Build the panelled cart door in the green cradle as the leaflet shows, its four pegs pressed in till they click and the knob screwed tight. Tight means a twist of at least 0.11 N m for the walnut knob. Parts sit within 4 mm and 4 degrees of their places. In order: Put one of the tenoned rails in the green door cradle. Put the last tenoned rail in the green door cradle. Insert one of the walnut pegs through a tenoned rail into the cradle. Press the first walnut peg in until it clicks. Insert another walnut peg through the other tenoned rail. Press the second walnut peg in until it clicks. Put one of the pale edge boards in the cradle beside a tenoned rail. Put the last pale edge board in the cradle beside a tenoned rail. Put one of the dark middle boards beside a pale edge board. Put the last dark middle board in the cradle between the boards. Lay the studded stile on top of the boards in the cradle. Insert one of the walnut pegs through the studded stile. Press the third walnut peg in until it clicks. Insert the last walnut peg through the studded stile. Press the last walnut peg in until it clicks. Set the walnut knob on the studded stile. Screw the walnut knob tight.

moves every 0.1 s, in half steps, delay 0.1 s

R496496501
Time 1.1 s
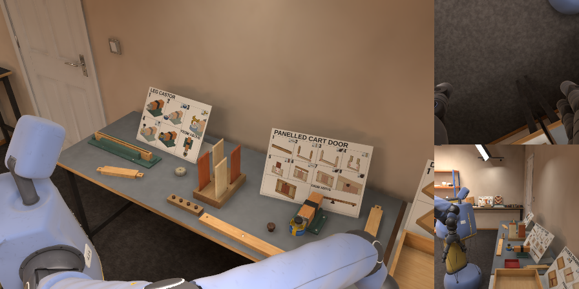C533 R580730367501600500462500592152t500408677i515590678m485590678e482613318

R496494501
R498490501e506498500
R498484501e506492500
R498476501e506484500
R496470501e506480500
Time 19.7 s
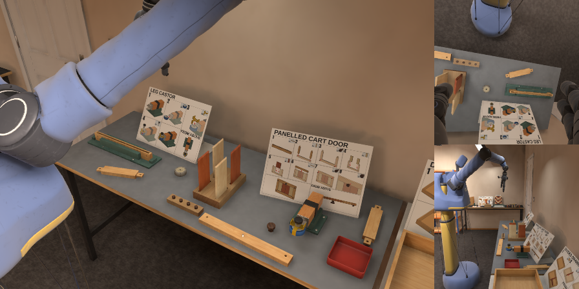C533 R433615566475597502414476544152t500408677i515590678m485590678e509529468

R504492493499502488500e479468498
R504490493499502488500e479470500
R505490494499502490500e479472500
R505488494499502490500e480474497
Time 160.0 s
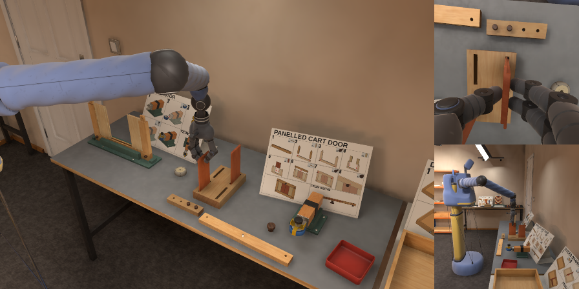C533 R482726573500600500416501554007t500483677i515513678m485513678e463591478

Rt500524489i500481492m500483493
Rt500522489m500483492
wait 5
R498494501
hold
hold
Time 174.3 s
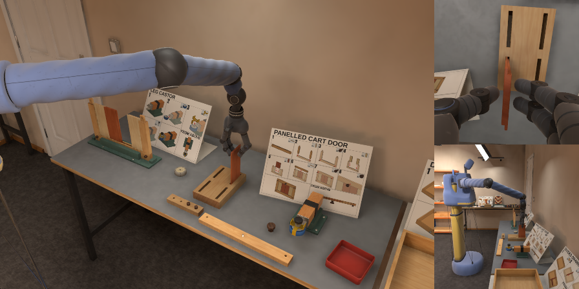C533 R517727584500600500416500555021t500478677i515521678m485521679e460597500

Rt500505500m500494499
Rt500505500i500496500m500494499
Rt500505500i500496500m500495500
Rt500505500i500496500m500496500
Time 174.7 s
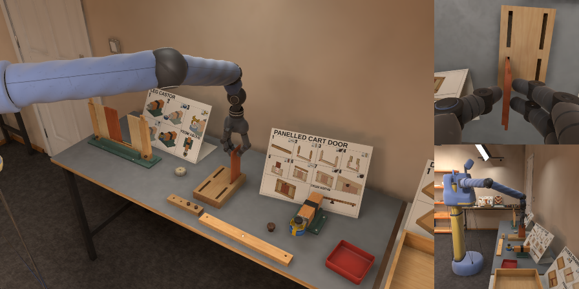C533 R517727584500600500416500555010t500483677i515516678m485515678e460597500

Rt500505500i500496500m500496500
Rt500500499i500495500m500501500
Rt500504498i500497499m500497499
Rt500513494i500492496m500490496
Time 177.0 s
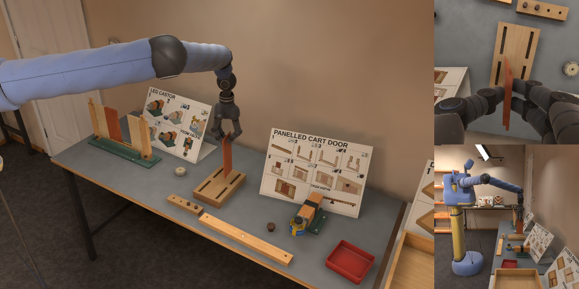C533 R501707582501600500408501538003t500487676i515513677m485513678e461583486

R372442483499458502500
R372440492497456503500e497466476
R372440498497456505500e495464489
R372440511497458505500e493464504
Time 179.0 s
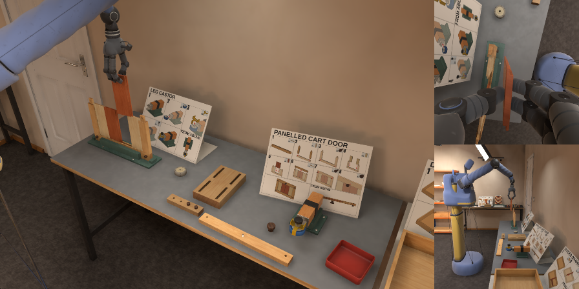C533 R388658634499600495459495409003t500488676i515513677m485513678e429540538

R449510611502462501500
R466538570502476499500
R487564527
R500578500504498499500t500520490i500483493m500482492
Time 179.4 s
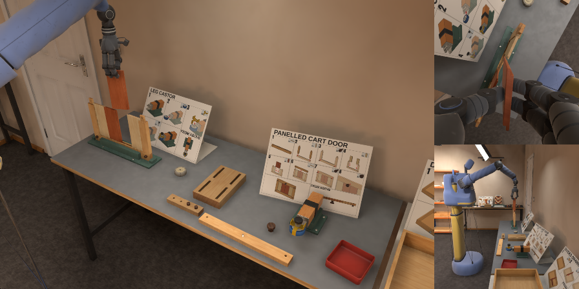C533 R379666654499600494480494402003t500488676i515513677m485513678e413545559

R501576496
R497576497e516564518
R494578500e514566519
R496578501e509558518
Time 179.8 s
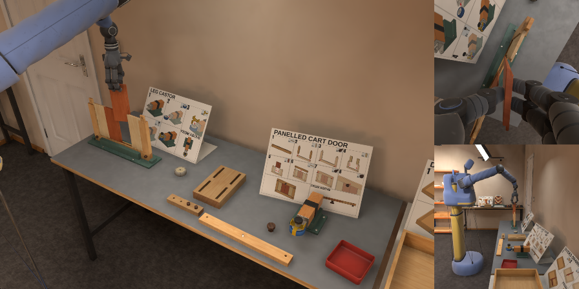C533 R380684654499600495481495402003t500487676i515513677m485513678e416557563

R498576499
R497576497
R497576497
R497576497
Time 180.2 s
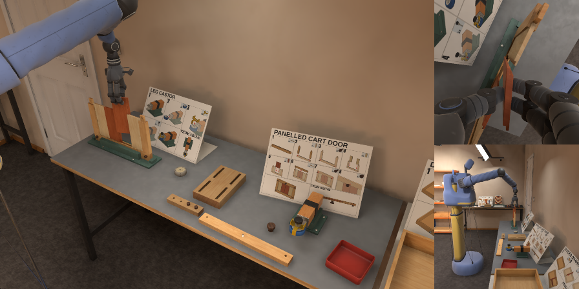C533 R380699654500600495481495402003t500487676i515513677m485513678e417565565

R496570499
R496542499
R498510499
hold
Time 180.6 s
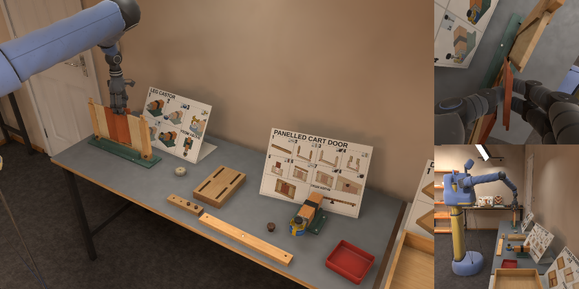C533 R380711654500600496481496402003t500487676i515513678m485513678e418575568

hold
R496498501500502500500
R497502503501514502500
R497506505501526502500e502518501
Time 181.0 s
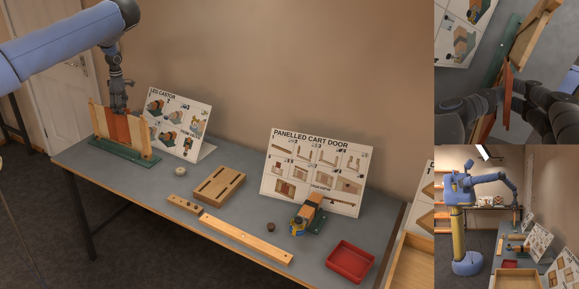C533 R380711654499600496477496403003t500487676i515513678m485513678e418576568

R499504502500532500500
R496500499500532500500
R497500497500530500500
R501500496500526500500
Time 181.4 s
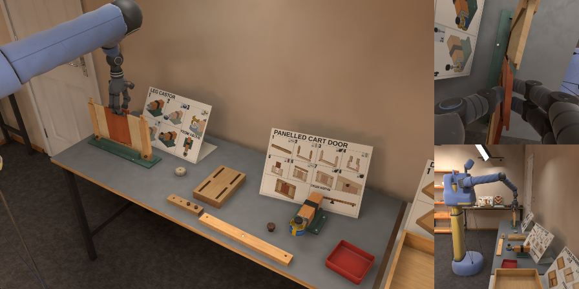C533 R380712654497600496457496410003t500487676i515513678m485513678e419578567

R498500499500520500500
R492500502500514500500
R492502502499510498500
R498504499499506498500
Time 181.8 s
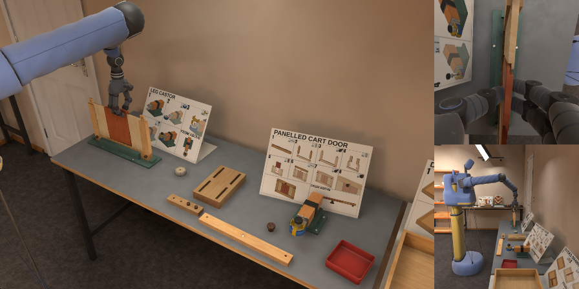C533 R380713654497600496445495417003t500487676i515513677m485513678e420581567

R499504498
R499506498
R498508499500498500500
R496508499
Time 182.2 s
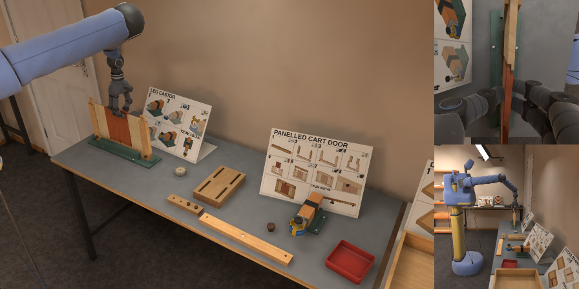C533 R380715654497600496444495417003t500487676i515513677m485513678e420582567

R496508499500498500500
R498508499
R498504499
R498500499
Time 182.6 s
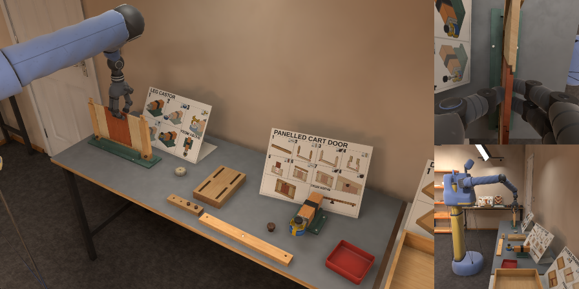C533 R380717654497600496445495417003t500488676i515513677m485513678e420583567

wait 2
Rt500511495i500490496m500489496
Rt500501500i500499500m500499500
R498498499t500499500i500501500m500501500
R498496499t500498500i500503500m500503500
R498496499t500497500i500504500m500503500
R498492499t500492500i500507500m500507500
R498472499t500489500i500510500m500510500
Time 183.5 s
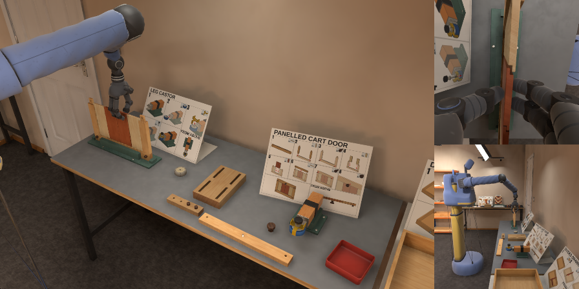C533 R380717654497600496445495417009t500484676i515516678m485516678e420583567

R496452499i500508500
R496444499
R496448499t500498500e497472497
R496466499500500500500e496480499
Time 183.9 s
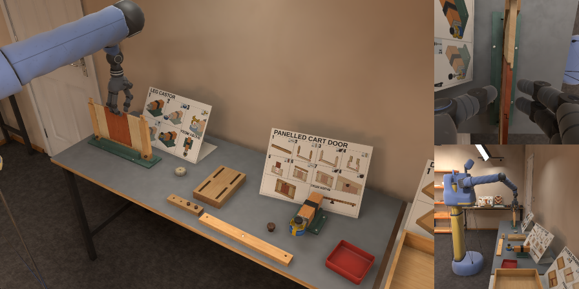C533 R380709654497600497445496417028t500474676i515525678m485525678e421579566

hold
hold
hold
hold
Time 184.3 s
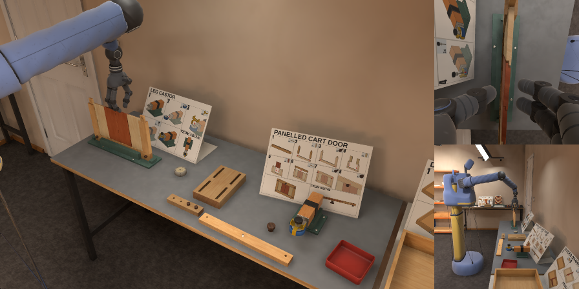C533 R380705654497600497445496417030t500473676i515526678m485526678e421575565

hold
hold
R498498499
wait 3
R534478461t500491500i500508500m500508500
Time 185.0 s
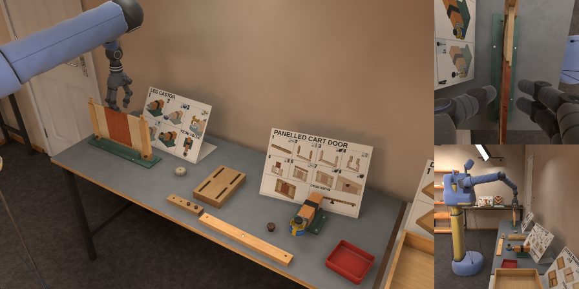C533 R380705654497600497445496417030t500473676i515526678m485526678e421575565

R571458421t500487500i500513500m500513500
R592446400
R592448400e568462397
R588452403500500500500e558464400
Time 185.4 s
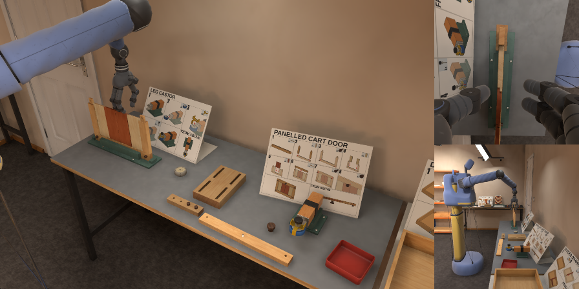C533 R392699641497600497445496417051t500462676i515536678m485536678e432570550

R585454406t500499500e555472396
R587460406e552480393
R590464403498502499500e547482390
R592472400e543488389
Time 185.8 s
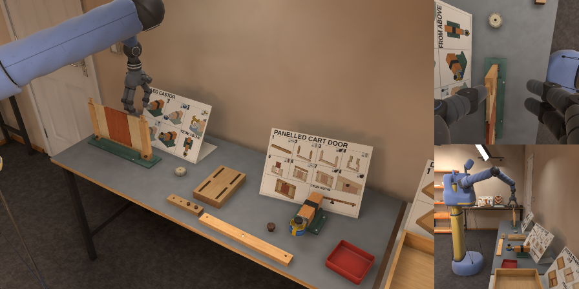C533 R414689618497600498445497417056t500460676i515539678m485539678e447562520

R593478400e540498388
R593486400499500498500e534502390
R592490400e529506393
R590492401e525510393
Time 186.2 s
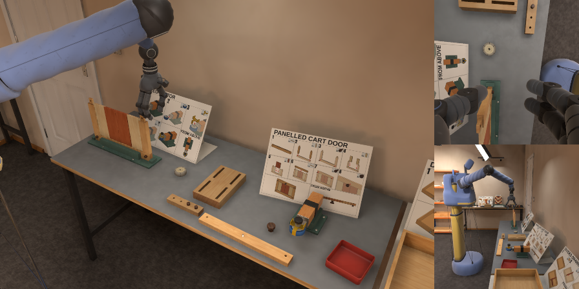C533 R435685596498600499444498417056t500460676i515539678m485539678e455561495

R590496401e521514394
R592498400e517518395
R593496400e512520400
R592496400499502498500e508522400
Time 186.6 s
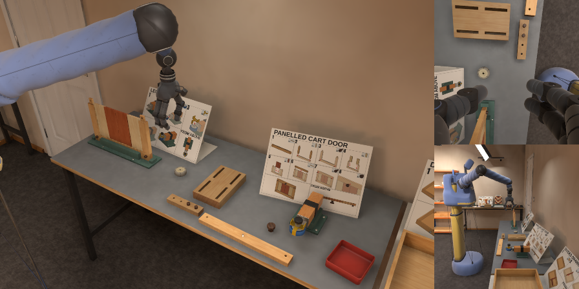C533 R452685578498600499444498417056t500460676i515539678m485539678e458563476

R592498400e504522401
R592502400e501526412
R592506402e499528419
R590518403499500498500e498534421
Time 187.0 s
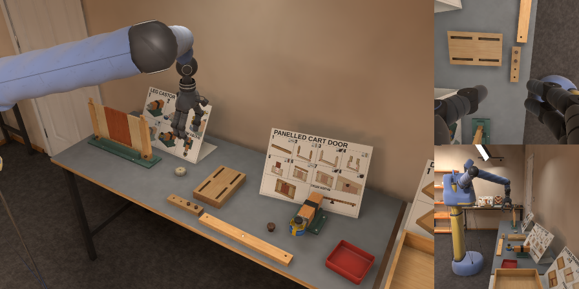C533 R475686554498600499444498417056t500460676i515539678m485539678e459570450

R588530403e497536432
R585546406e498540442
R583558413e498538457
R576572417e499536469
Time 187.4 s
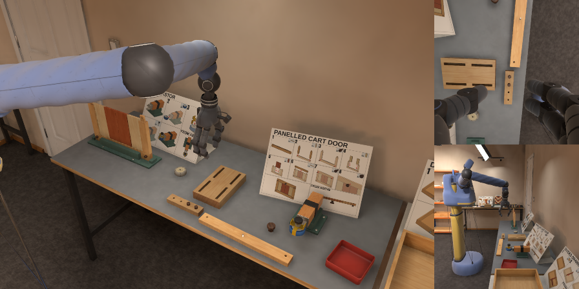C533 R492692536498600500444498417056t500460676i515539678m485539678e458576438

R569582423
R565592429501502496500
R561600432
R560602434e506538505
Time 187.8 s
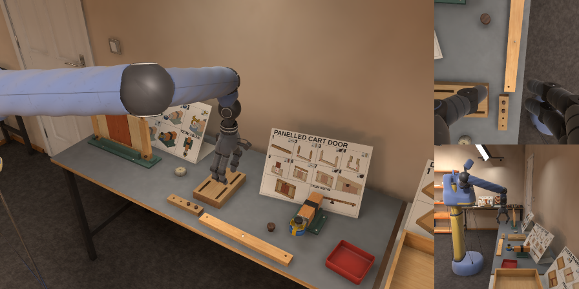C533 R508710519498600499443498418056t500460676i515539678m485539678e458584432

R559604437e508532521
R557602439e509536522
R557602437e510542528
R557602437503500495500e510544535
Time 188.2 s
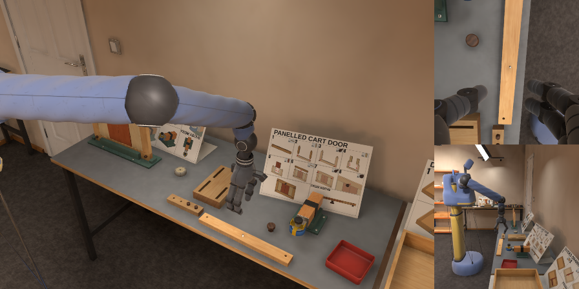C533 R523736503498600499443498418056t500460676i515539678m485539678e460593436

R552596443
R533560463
R512518490
R497496503501500498500
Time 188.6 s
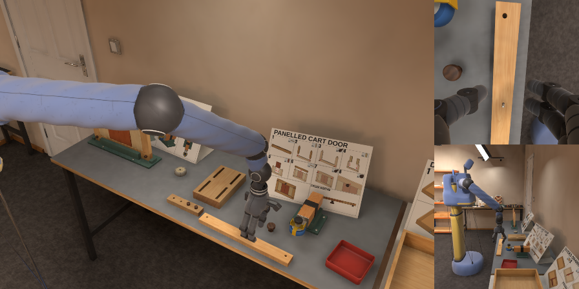C533 R533753493499600500443499418056t500460676i515539678m485539678e461599440

R494494502
hold
hold
hold
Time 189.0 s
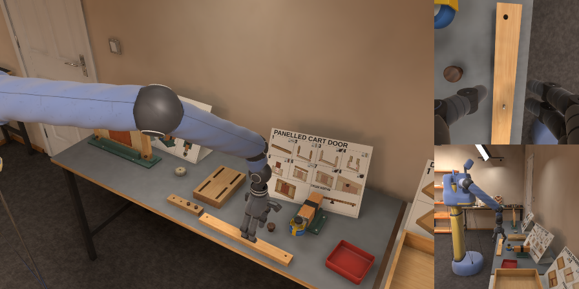C533 R533753493500600500443500418056t500460676i515539678m485539678e461599440

R498496501
R499496502
hold
hold
